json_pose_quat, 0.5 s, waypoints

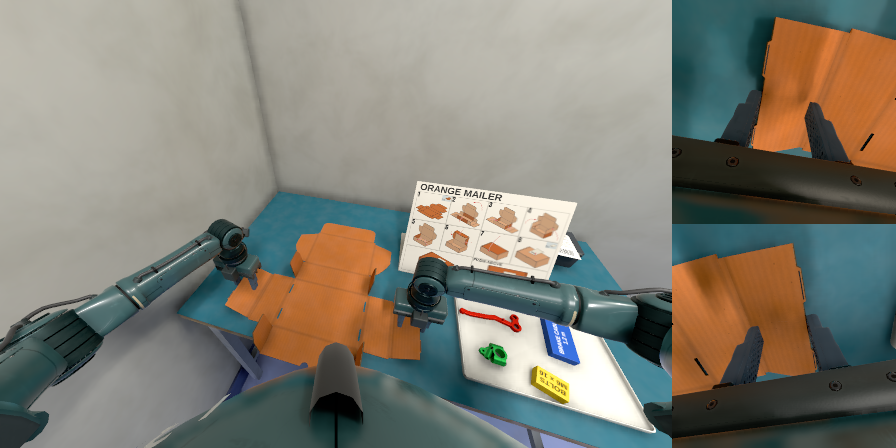R 373 -196 44, -1 -4 -100, -26 -96 4, 46. L 497 272 45, 1 4 -100, -26 -97 -4, 46. Base. Head 0 42. Camera 113 0 629, 74 0 -67, 0 -100 0
{"right": {"position": [0.373, -0.196, 0.044], "rotation": [0.019, 0.991, -0.132, -0.004], "gripper": 0.046}, "left": {"position": [0.497, 0.272, 0.045], "rotation": [0.021, -0.991, 0.130, -0.004], "gripper": 0.046}, "base": [0.000, 0.000, 0.000], "head": [0.001, 0.732]}

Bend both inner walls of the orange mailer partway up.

{"right": {"position": [0.382, -0.159, 0.084], "rotation": [-0.153, 0.979, -0.132, 0.018], "gripper": 0.045}, "left": {"position": [0.487, 0.234, 0.084], "rotation": [-0.149, -0.980, 0.129, 0.019], "gripper": 0.045}, "head": [0.003, 0.731]}
